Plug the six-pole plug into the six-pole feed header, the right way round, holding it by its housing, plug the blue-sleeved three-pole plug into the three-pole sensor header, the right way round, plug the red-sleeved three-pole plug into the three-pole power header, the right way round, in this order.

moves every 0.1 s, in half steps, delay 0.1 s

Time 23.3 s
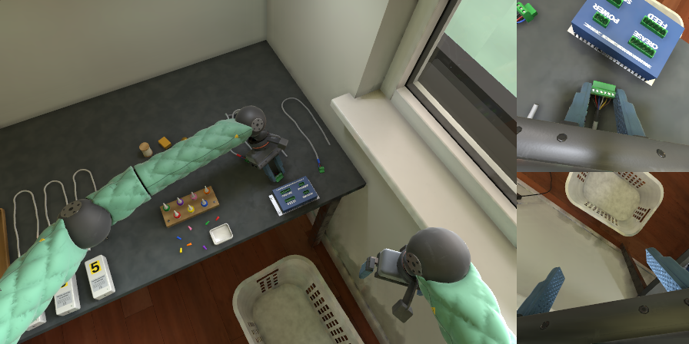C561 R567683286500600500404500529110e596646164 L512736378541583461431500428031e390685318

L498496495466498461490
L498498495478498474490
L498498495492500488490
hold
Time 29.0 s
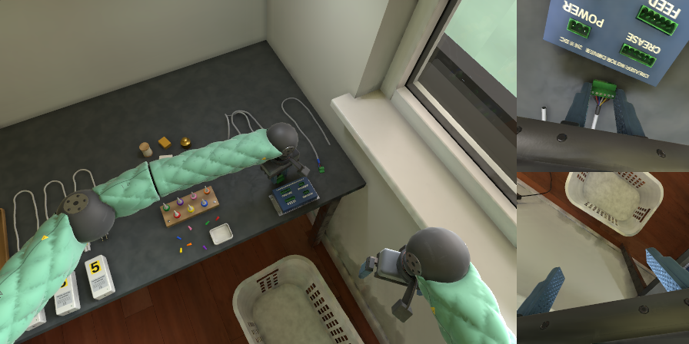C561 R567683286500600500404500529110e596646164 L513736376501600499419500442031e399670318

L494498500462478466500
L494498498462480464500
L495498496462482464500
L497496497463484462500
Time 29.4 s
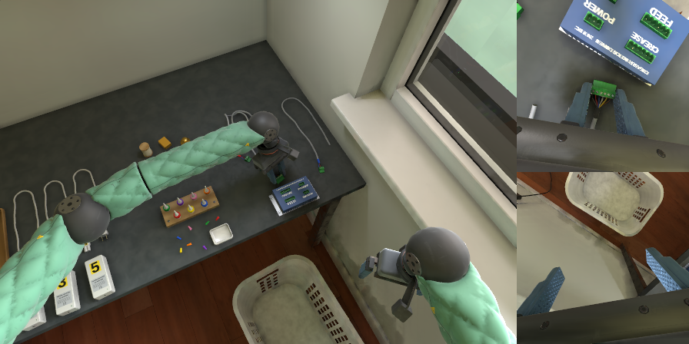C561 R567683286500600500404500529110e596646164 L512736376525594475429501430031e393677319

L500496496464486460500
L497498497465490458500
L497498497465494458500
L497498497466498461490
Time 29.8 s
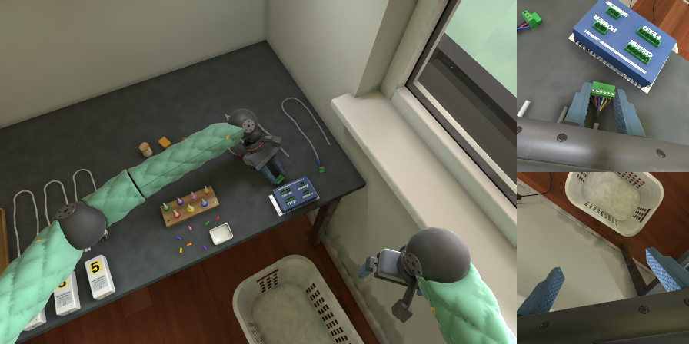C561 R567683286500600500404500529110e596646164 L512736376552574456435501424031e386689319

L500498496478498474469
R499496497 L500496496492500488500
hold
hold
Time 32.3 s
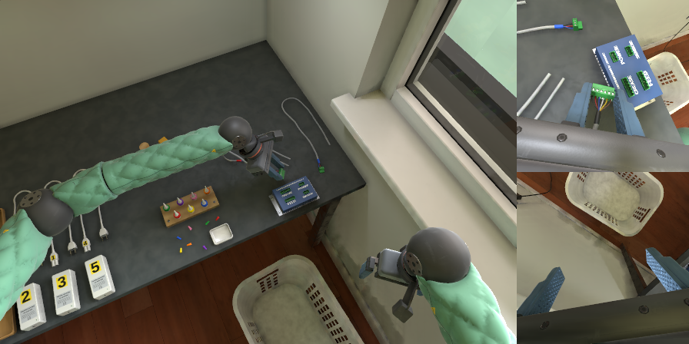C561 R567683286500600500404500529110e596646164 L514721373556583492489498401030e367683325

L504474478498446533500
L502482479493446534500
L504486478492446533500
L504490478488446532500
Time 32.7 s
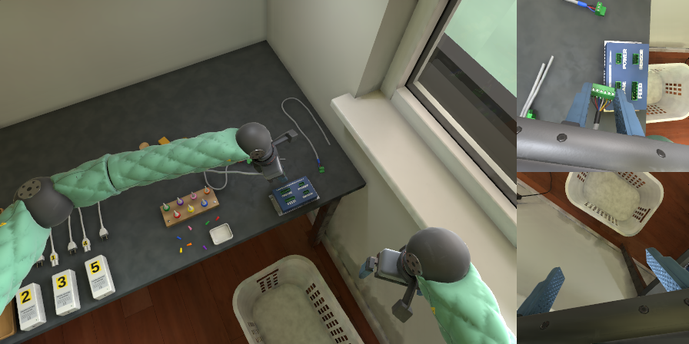C561 R567683286500600500404500528110e596646164 L515717369534594508528498404030e373670326

L505492476486446531500
L502492477482444530500
R496496499 L503494475481446527500
L502494477478446524500
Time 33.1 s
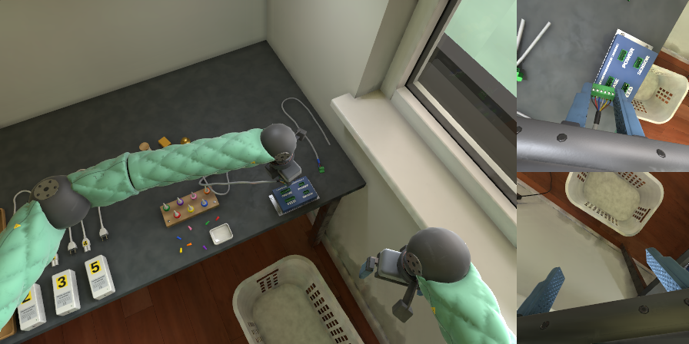C561 R568683286500600500404500529110e596646164 L516716365510599505563498422030e387662323

L505496476474446522500
L505498476473446520500
L505496476472446517500
L501496481471448514500
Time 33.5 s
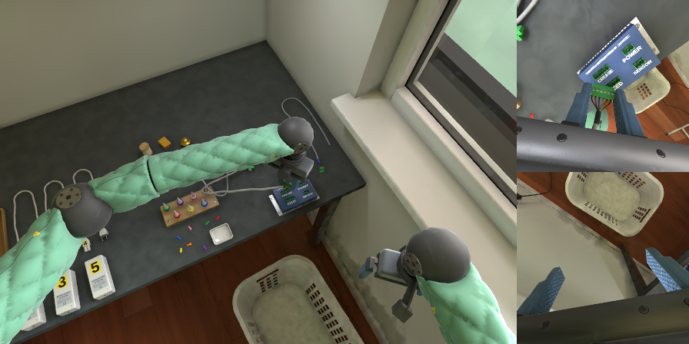C561 R567683286500600500404500529110e596646164 L518716360496599488588498453030e401662318

L500496483468446511500
L502498484467448507500
L501498485468446505500
L501500485466446504500
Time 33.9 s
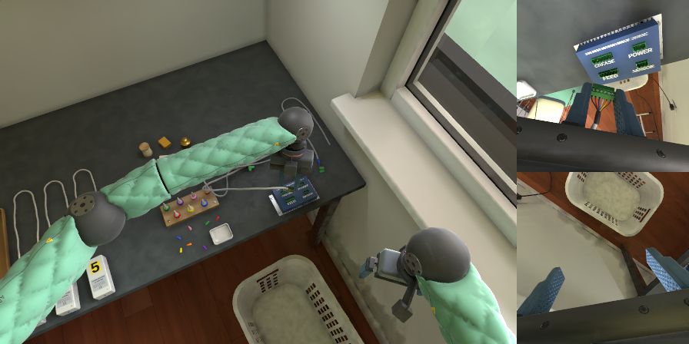C561 R567683286500600500404500529110e596646164 L518716357498593465599498490030e408665314

L500502489465446502500
L498510493466446500500
L497514497471450497500
L496522499479466498500
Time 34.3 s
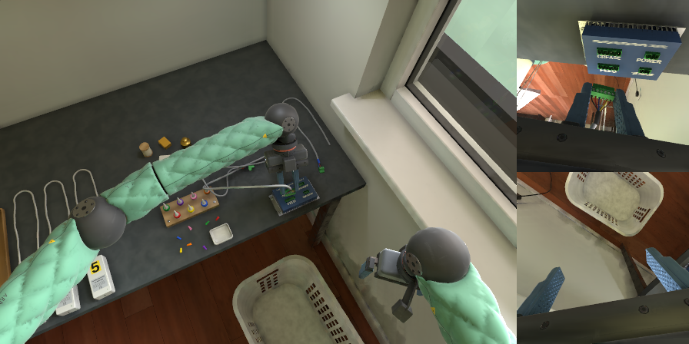C561 R567683286500600500404500529110e596646164 L519718356515583446596501528030e405672315

L498524499487482499500
L500518496
hold
L497496497
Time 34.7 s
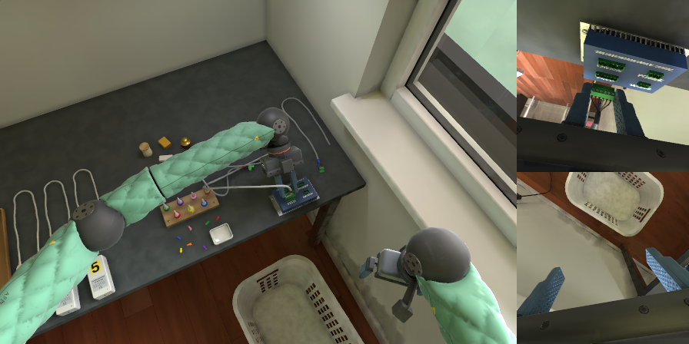C561 R567683286500600500404500529110e596646164 L519722356522578441592503540030e402678315

hold
L496498499500498500500
L496506499500496500500
L496514499501496503500
L498510499
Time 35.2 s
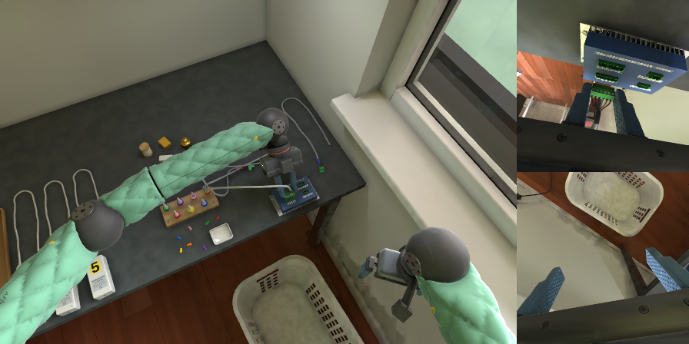C561 R567683286500600500404500528110e596646164 L519723356523578442591503541030e401679315

L499502497
hold
hold
L497500497500498500500
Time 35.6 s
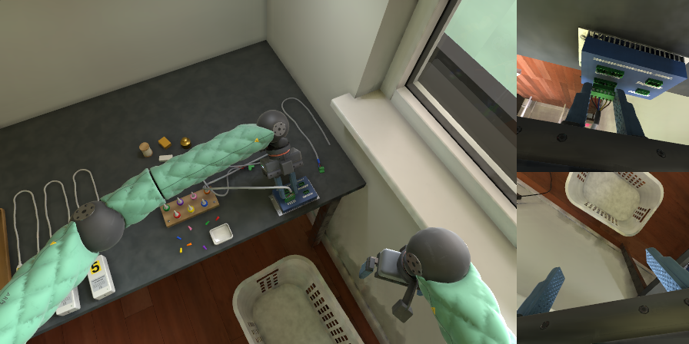C561 R567683286500600500404500529110e596646164 L519725356523579442591504541030e402679315

L497502497
L499504497
L499504497
L498508495
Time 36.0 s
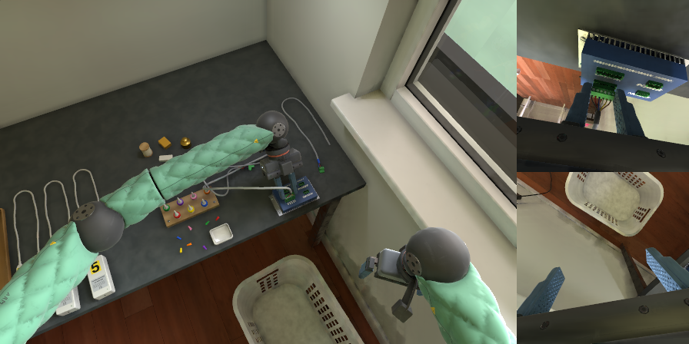C561 R567683286500600500404500529110e596646164 L519726356523578442591504542030e402680315

L498510493
L498512493
L499514491
hold
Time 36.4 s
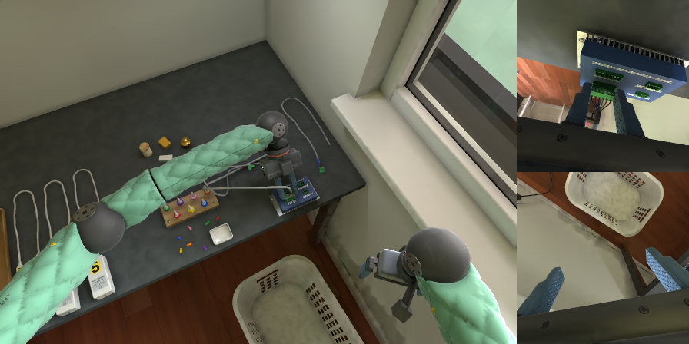C561 R567683286500600500404500529110e596646164 L519726356523578442591504542030e402680315

hold
L499506491
L496500494
hold
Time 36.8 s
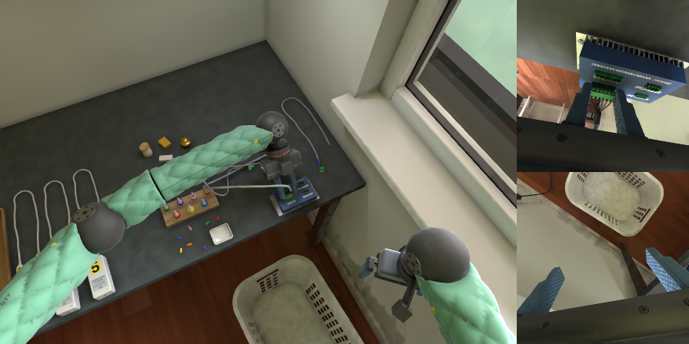C561 R567683286500600500404500529110e596646164 L519726357524578442591503542030e402680315

hold
R496494499
L498500493
L498500493502500501500
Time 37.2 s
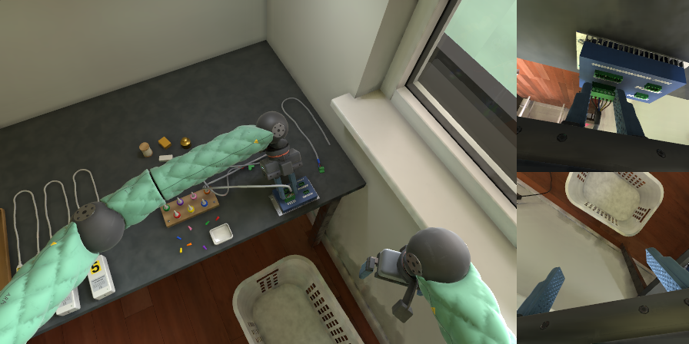C561 R567683286500600500404500529110e596646164 L519726357524578443591504542030e402680315

L498500493509500499500
L498500495515500499500
L498504495509500505500
L498506493500500511500
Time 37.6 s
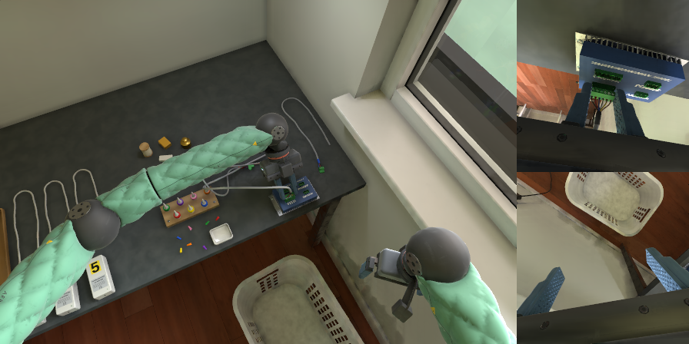C561 R567683285500600500404500529110e596646164 L519726356524582448591500542030e399680316

L501508492498500506500
L499510491501500498500
hold
R496496499 L498508493
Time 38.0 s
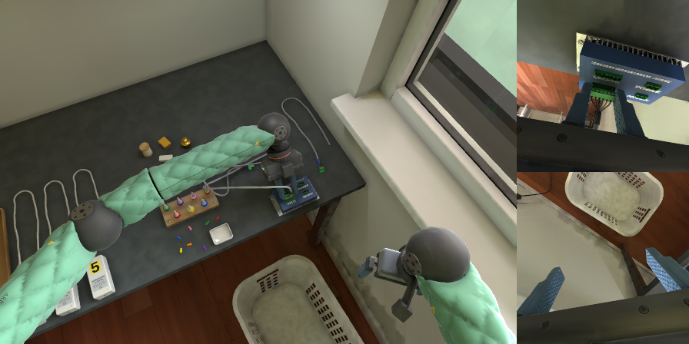C561 R567683286500600500404500528110e596646164 L519727356522582448591502542030e401679315

L498504495
R499496497 L497498497
hold
hold
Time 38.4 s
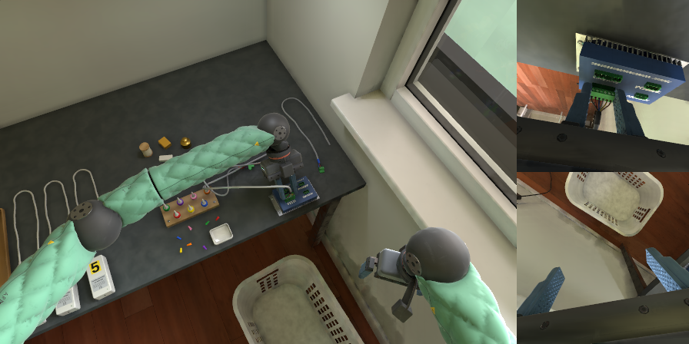C561 R567683286500600500404500529110e596646164 L519727356522582448591502542030e400679316

R496496499
hold
L497498497500498500510
L497498497502500501503
L498496495502500501500
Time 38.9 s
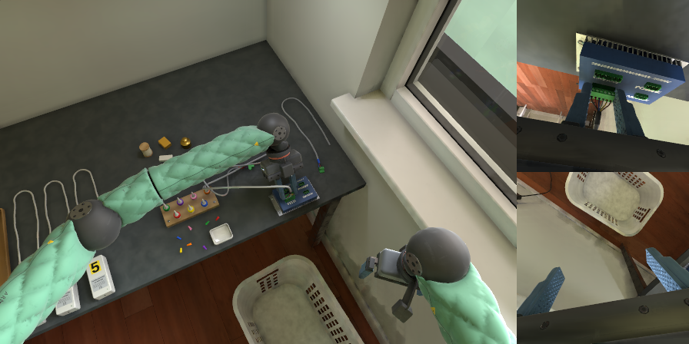C561 R567683286500600500404500528110e596646164 L519727356522582448591502542030e400679316

L500490489
L503482486501498498500
L506476483501498496500
L505478482
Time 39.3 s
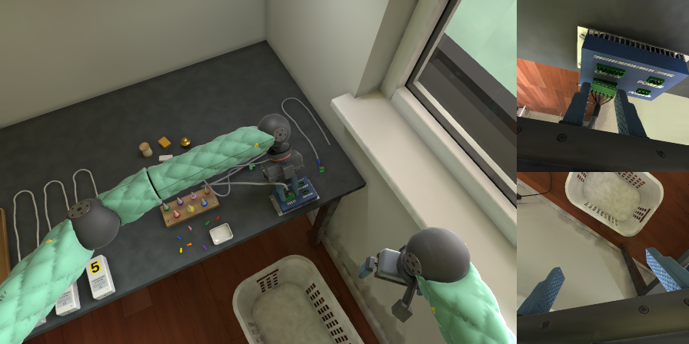C561 R567683286500600500404500528110e596646164 L520725355523583449590502543033e399679316

L502484488501500498500
hold
L496496499501500498497
L496496499500500500492
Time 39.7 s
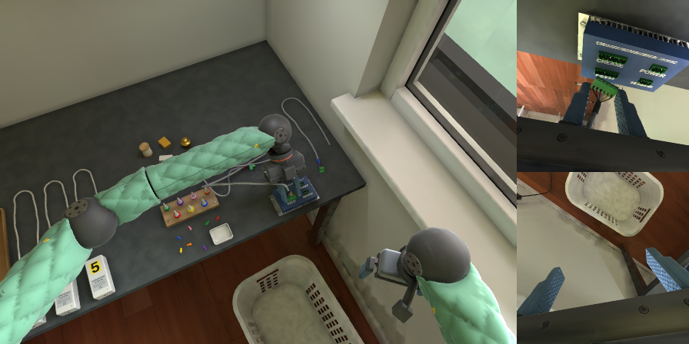C561 R567683285500600500404500529110e596646164 L521723353524583449590500543033e397679317

hold
hold
hold
hold
hold
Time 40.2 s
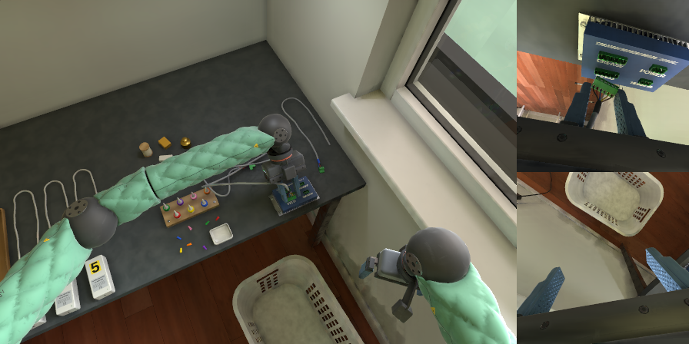C561 R567683286500600500404500529110e596646164 L521723353524583449590500543032e397679317

hold
hold
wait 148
L498498499505494508500
L498500499510488519500
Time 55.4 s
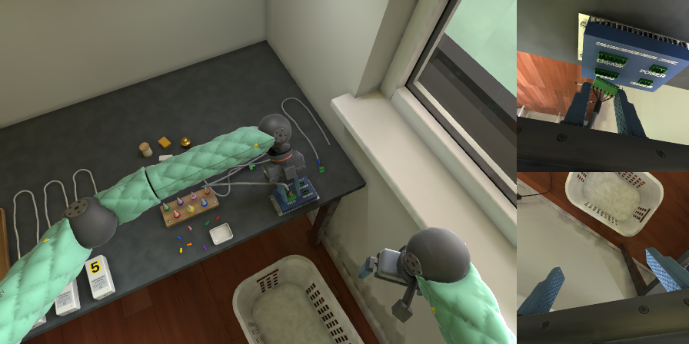C561 R567683286500600500404500529110e596646164 L521723353524583449590501543032e397679317

L498498499514484525500
L498500499516484525500
L497502501516484525500
L497502501512484524500
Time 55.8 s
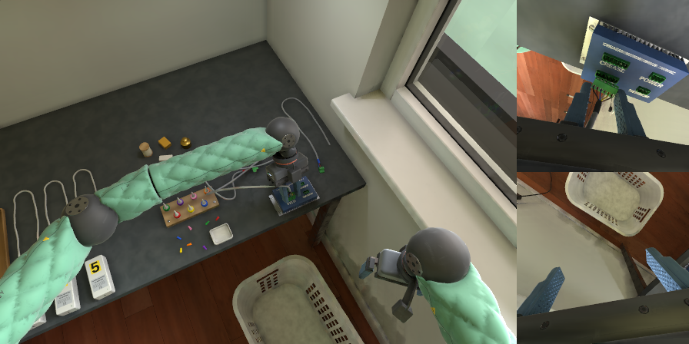C561 R567683285500600500404500529110e596646164 L521724353514591460584511553032e399674317

L497500501508490514500
hold
L496496499502500501500
hold
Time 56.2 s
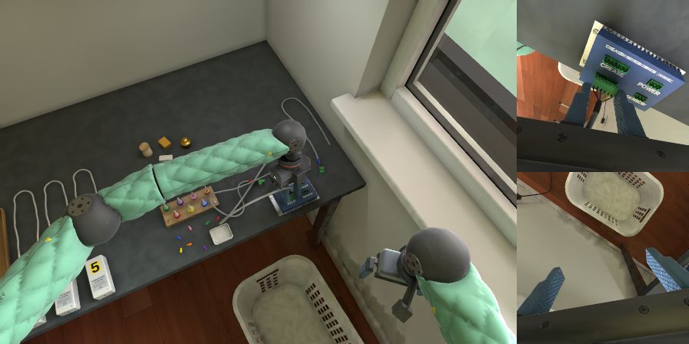C561 R567683286500600500404500528110e596646164 L521725354508593465579515559032e402671316

hold
hold
hold
hold
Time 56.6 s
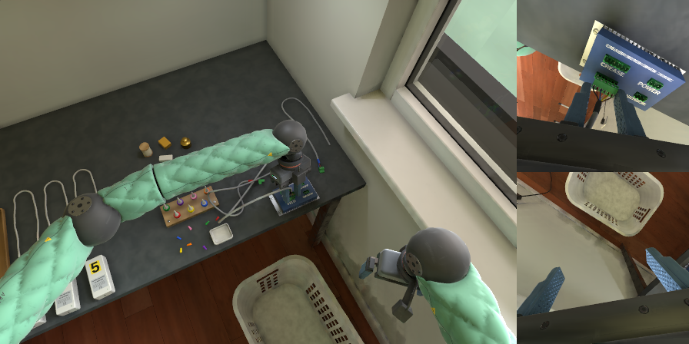C561 R567683285500600500404500529110e596646164 L521725354508593465579515559032e402671316

hold
hold
hold
hold
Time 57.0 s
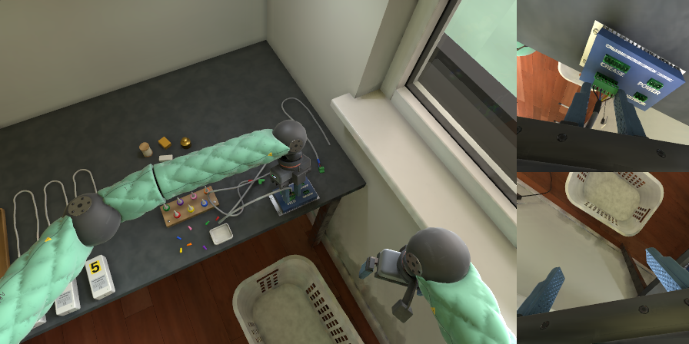C561 R567683285500600500404500529110e596646164 L521725354508593465579515559032e402671316

hold
hold
hold
hold
hold
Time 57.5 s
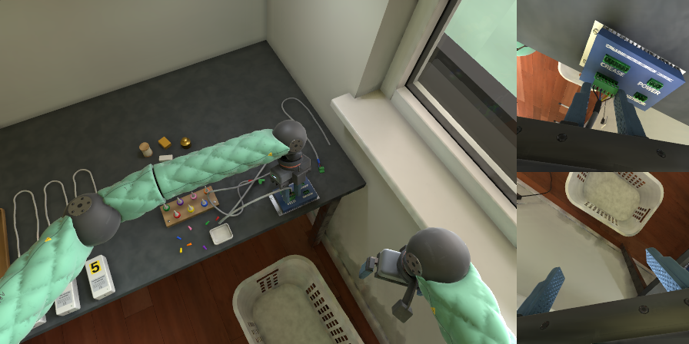C561 R567683285500600500404500529110e596646164 L521725354508593465579515559032e402671316

hold
hold
hold
hold
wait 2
